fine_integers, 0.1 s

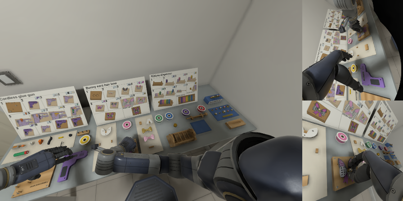R 344 59 53, 0 0 -100, 80 -60 0, 17, tips 14 31 124, 24 63 126, 6 62 126, -10 39 63, -21 39 57. L 310 354 179, 27 17 -95, -43 90 4, 96, tips 15 12 123, 21 -106 124, 4 -106 125, -13 -107 122, -28 -104 102. Base. Camera 109 -19 688, 66 -18 -73, -26 -96 0
34394,5946,5335,28079,13985,-20,1654,1416,3134,12445,2399,6335,12566,610,6241,12556,-956,3895,6250,-2121,3911,5732,30991,35388,17856,-6234,27650,1555,9600,1503,1200,12308,2109,-10566,12423,399,-10619,12530,-1253,-10690,12154,-2813,-10437,10222,0,0,0

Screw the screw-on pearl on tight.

34430,5894,5284,25911,17676,-31,1617,1492,3132,12442,2400,6247,12558,613,6239,12513,-957,3915,6438,-2124,3909,5925,30986,35352,17870,-6232,27648,1565,9600,1501,1195,12310,2112,-10562,12425,399,-10616,12531,-1257,-10692,12153,-2816,-10435,10224,-4,8,1
